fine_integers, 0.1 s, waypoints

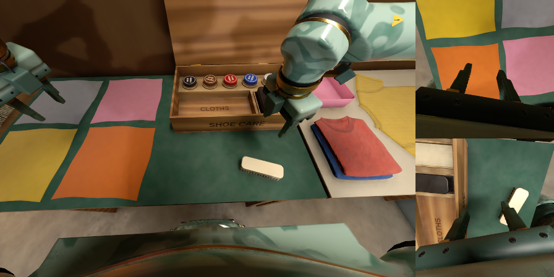R 420 -195 895, 3 -14 -99, -96 -29 1, 62. L 460 377 941, 7 21 -98, 94 -35 -1, 50. Base. Head -3 60. Camera 206 -3 1196, 50 -2 -87, -5 -100 0
42043,-19481,89471,24431,-18090,1704,6215,46004,37706,94139,-24637,-17102,-2621,4969,0,0,0,-464,10486

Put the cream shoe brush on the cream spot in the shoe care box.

40849,-19189,89164,23463,-19187,1700,6215,45959,37614,94181,-24815,-16938,-2632,4969,10,39,-10,-464,10475
